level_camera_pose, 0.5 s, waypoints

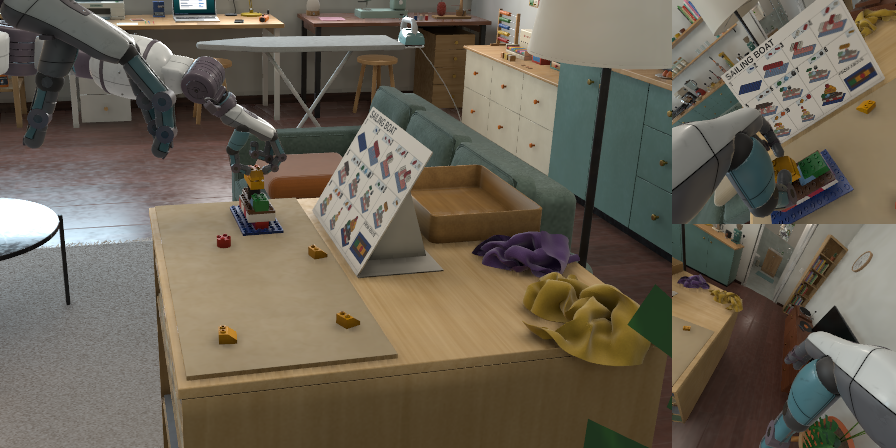R -260 251 952, -1 100 0, 100 1 -1, 119, tips 21 -14 152, 30 130 154, 6 130 155. L -173 604 1972, -1 100 3, -96 0 -27, 14, tips 25 -34 134, 26 -80 135, 9 -56 79. Base. Camera 736, 1 35 94, 100 -2 0
R435563488499600500600501499119t500500500i500500500m500500500 L457651743499600503404500473014t500500500i500500500m500500500 B500500500

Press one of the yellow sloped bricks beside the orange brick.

L457651744499600503404500473016t500502500i501499500
